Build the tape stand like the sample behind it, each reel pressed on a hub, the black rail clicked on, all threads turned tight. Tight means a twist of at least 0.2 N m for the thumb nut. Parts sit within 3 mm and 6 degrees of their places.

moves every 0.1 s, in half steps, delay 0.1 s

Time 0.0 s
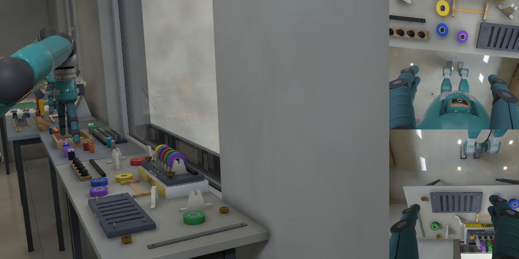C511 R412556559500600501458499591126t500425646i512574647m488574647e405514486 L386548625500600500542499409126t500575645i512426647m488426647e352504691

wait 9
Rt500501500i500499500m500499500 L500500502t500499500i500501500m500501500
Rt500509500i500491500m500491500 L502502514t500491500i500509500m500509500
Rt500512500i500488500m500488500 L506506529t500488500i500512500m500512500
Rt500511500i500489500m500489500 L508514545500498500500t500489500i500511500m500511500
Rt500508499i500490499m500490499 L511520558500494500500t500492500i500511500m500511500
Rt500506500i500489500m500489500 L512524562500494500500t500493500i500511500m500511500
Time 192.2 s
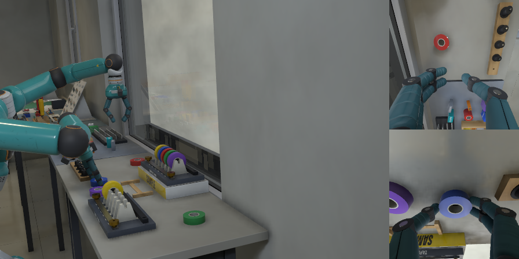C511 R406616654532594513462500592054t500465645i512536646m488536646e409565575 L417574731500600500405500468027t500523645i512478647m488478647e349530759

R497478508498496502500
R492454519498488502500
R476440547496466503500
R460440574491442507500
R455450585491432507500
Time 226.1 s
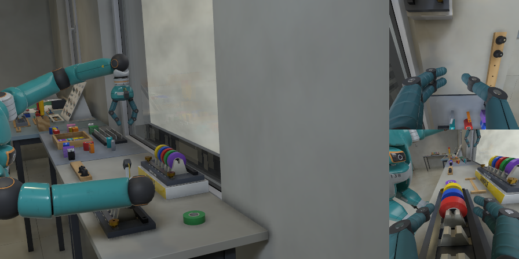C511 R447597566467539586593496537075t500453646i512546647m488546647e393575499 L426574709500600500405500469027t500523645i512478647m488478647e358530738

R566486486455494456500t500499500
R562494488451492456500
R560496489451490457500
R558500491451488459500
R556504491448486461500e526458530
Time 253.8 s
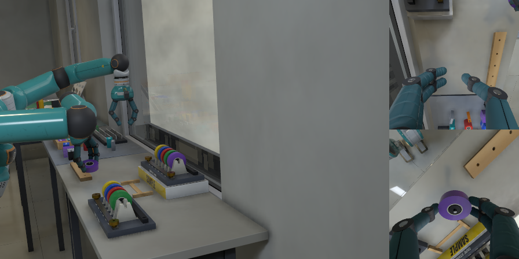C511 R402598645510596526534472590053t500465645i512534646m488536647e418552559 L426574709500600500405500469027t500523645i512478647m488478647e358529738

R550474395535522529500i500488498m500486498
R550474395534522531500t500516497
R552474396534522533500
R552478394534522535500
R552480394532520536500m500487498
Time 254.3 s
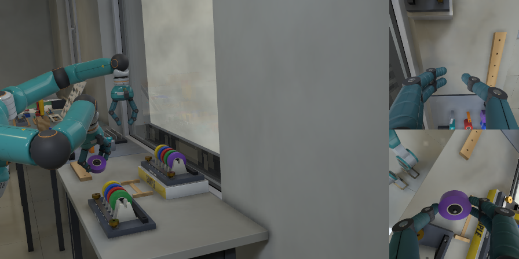C511 R416590616492582557562459567053t500465645i512534646m488535647e406559512 L426574709500600500405500469027t500523645i512478647m488478647e358529738

R552482396531518538500
R552482396531518540500
R552486394529516542500
R552488396527512542500e456508462
R549492397525508541500e474510481
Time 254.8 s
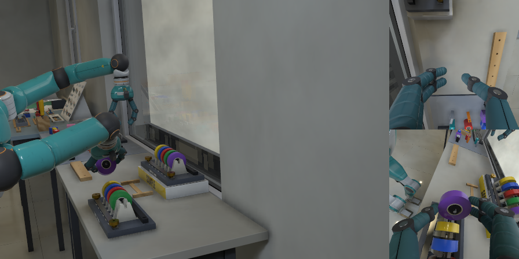C511 R430585587476556580584471545053t500465645i512534646m488536647e388562491 L426574709500600500405500469027t500523645i512478647m488478647e358529738

R549496397523506541500
R550504395521506539500
R547510399520504537500
R541524413516502534500
R533538432513500528500
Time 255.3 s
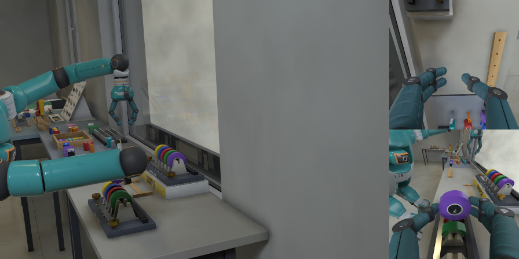C511 R443586559466528590593494537053t500465645i512534646m488536647e389569494 L426574709500600500405500469027t500523645i512478647m488478647e358529738

R519544462506498515500
R508542485501498506500
R500524500
hold
R500500502
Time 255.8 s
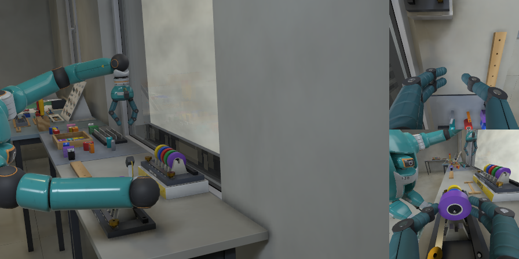C511 R445593554464522591593500537053t500465645i512534646m488536647e392574498 L426574709500600500405500469027t500523645i512478647m488478647e358529738

hold
hold
hold
R500502502t500522494i500484497m500482496
R500506502t500525493i500481496m500480496
R500510502498498500500t500526493m500479496
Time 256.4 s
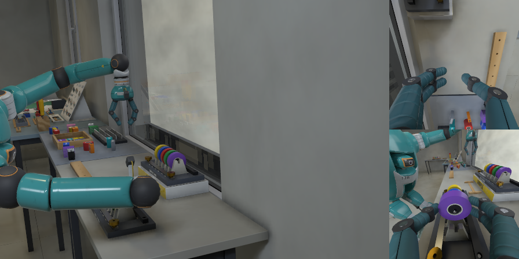C511 R446594554464522591593500537052t500465645i512534646m488535647e392574499 L426574709500600500405500469027t500523645i512478647m488478647e358529738

R500512500
R500510500
R500510500
R500510500
R500510498
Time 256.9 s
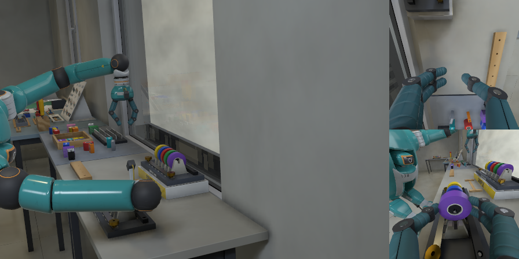C511 R446597554463523590593500538052t500465645i512534646m488535647e393575500 L426574709500600500405500469027t500523645i512478647m488478647e358529738

R500512498
R500510500
R500510500
R500510498
R500510500
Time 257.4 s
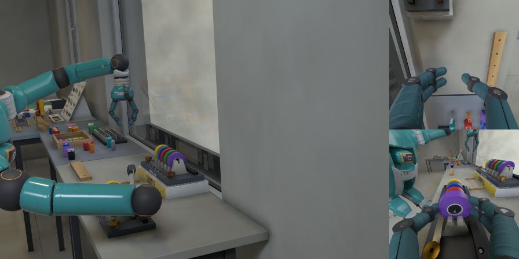C511 R446600554463523590593500538052t500465645i512534646m488535647e393576501 L426574709500600500405500469027t500523645i512478647m488478647e358529738

R500510500e502498500
R500510500
R500510500
R500510500
R500510500
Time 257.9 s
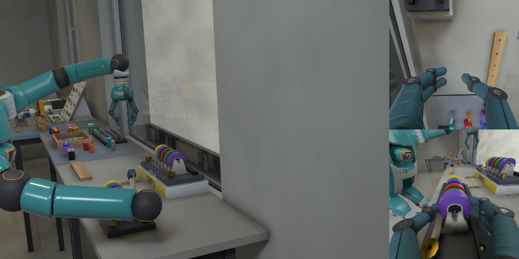C511 R446603554463523590593500538052t500465645i512534646m488535647e393577501 L426574709500600500405500469027t500523645i512478647m488478647e358529738

R500510500
R500512500
R500510500
R500510500
R500508500
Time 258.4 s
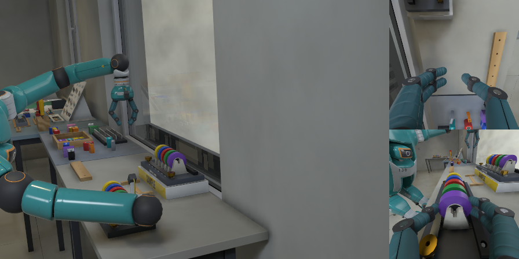C511 R446606554463523590593500538052t500465645i512534646m488535647e394578502 L426574709500600500405500469027t500523645i512478647m488478647e358529738

hold
R500500500
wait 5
Rt500524493i500482496m500480496
Rt500512498i500491499m500490499
Rt500499500i500500501m500500501
Rt500498500i500502500m500502500
Rt500497500i500502500m500502500
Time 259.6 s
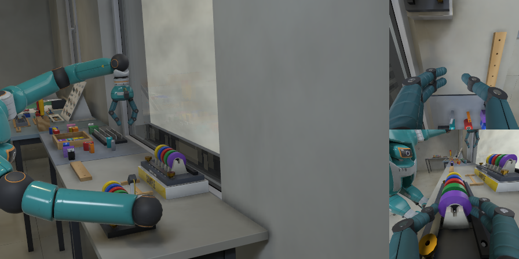C511 R446606554463523590593500538056t500463645i512535647m488537647e394578502 L426574709500600500405500469027t500523645i512478647m488478647e358529738

Rt500497500i500503499m500503499
Rt500495500i500505500m500504500
Rm500503500
hold
hold
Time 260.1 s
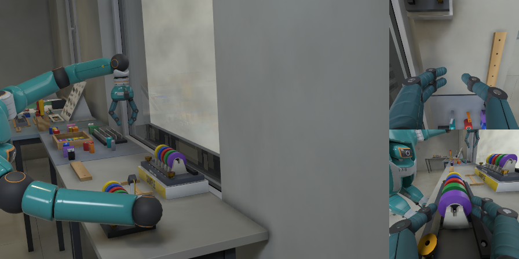C511 R446606554463523590593500538065t500458645i512540647m488541647e394578502 L426574709500600500405500469027t500523645i512478647m488478647e358529738

hold
hold
R505480491t500495501i500505500m500505500
R506456483t500488501i500512500m500512500
R496430485t500489500
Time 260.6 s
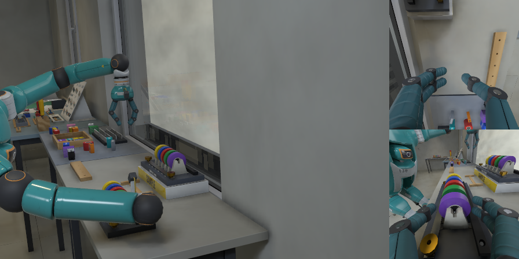C511 R447601552463523590593500538075t500453646i512545647m488546647e394576501 L426574709500600500405500469027t500523645i512478647m488478647e358529738

R483412494
R478410497
R478420497e476458465
R484440496
R490460497
